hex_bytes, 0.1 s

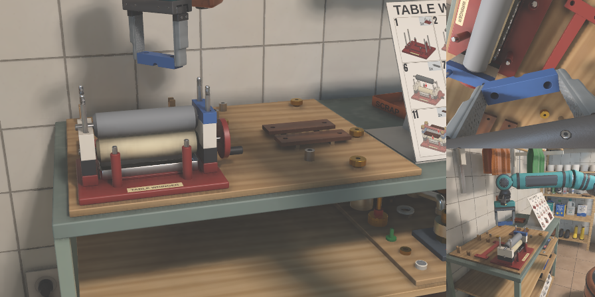R -108 191 956, 0 100 0, -80 0 60, 83. Camera 1149, 0 35 94, 100 1 0

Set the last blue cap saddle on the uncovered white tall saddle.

8D08037E17FC8018D64C8
